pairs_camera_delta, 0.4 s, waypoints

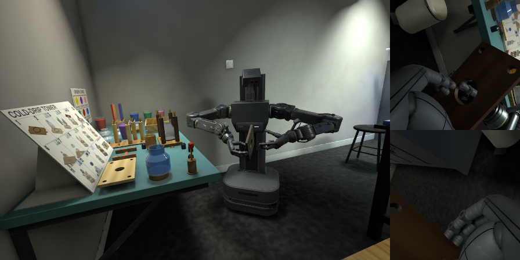R 259 105 887, 87 19 -46, -41 79 -45, 23, tips 13 14 105, 20 50 105, 4 50 106, -9 36 47, -18 35 43. L 356 41 913, -83 -19 52, 47 -73 49, 81, tips 13 11 103, 20 -89 104, 5 -90 105, -8 -34 55, -18 -33 50. Base. Camera 1032, -7 -97 -24

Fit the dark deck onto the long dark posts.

R: position x=+0 y=+0 z=+0 rotation rx=+0.1 ry=+0.0 rz=+0.0 grip=-15 thumb thumb_x=+3 thumb_y=+25 thumb_z=-6 index index_x=-2 index_y=-12 index_z=-4 middle middle_x=+0 middle_y=-11 middle_z=-5 ring ring_x=+0 ring_y=+0 ring_z=+0 little little_x=+0 little_y=+0 little_z=+0 | L: position x=-6 y=+10 z=-17 rotation rx=+4.6 ry=-4.0 rz=-3.9 thumb thumb_x=+0 thumb_y=+0 thumb_z=+0 ring ring_x=+0 ring_y=+0 ring_z=+0 little little_x=+0 little_y=+0 little_z=+0 | base forward=+0 left=+0 turn_left=+0.0
